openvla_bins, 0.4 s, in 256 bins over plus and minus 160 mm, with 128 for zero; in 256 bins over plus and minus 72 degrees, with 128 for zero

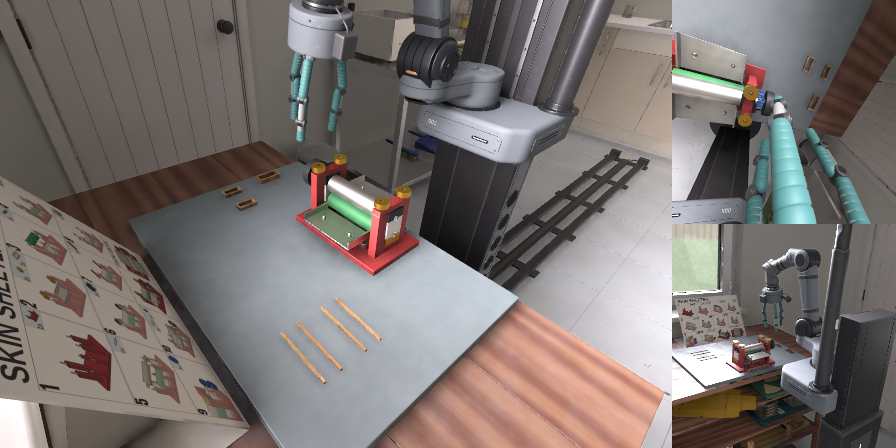R -50 -192 703, -15 72 68, -96 5 -26, 74. Base. Camera 467, 3 -80 -60

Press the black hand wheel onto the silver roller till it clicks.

129 104 110 128 128 128 147 128 128 128
